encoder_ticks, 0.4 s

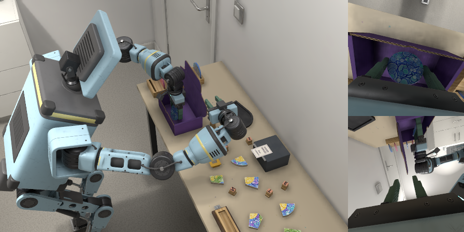R joints 110 29 -34 47 -56 94 112, 663 -204 257, -2 98 -19, -100 -3 -3, 35. L joints 129 7 -95 72 -83 87 -114, 572 -3 49, 0 -1 -100, -2 100 -1, 89. Torso joints 304. Base. Camera 138 -1341 1455, 21 67 -72, 94 -34 -4
3302,2375,1659,2583,1411,3115,3320,35,3518,2131,965,2870,1102,3036,747,89,304,0,0,2048

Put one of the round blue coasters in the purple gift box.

3302,2375,1660,2583,1411,3115,3320,35,3490,2115,952,2828,1085,3017,720,85,304,0,0,2048
